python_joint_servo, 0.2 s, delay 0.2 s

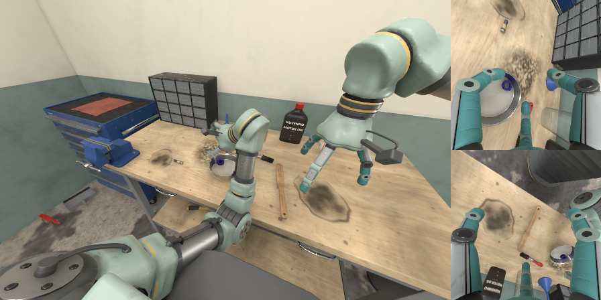R joints 111 25 -82 100 -114 129 123, 443 -86 1133, 0 0 -100, 0 100 0, 142, tips 0 -82 147, 71 41 147, -71 41 147. L joints 48 -18 -4 109 -2 -151 -97, 555 256 1053, 41 65 -64, 34 55 77, 80, tips 0 48 147, 41 -24 147, -41 -24 147. Torso joints 347. Camera 107 33 1396, 74 31 -60, 38 -92 0
right.servo_j([1.937, 0.435, -1.427, 1.746, -1.995, 2.253, 2.139])
right.gripper.move(0.142)
right.move_thumb(0.000, -0.082, 0.147)
right.move_index(0.071, 0.041, 0.147)
right.move_middle(-0.071, 0.041, 0.147)
left.servo_j([0.842, -0.313, -0.065, 1.899, -0.033, -2.635, -1.698])
left.gripper.move(0.080)
left.move_thumb(0.000, 0.048, 0.147)
left.move_index(0.041, -0.024, 0.147)
left.move_middle(-0.041, -0.024, 0.147)
torso.move(0.347)

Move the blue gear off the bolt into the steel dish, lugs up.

right.servo_j([1.938, 0.435, -1.427, 1.745, -1.995, 2.254, 2.139])
left.servo_j([0.833, -0.320, -0.065, 1.941, -0.031, -2.664, -1.711])
left.move_thumb(0.000, 0.048, 0.146)
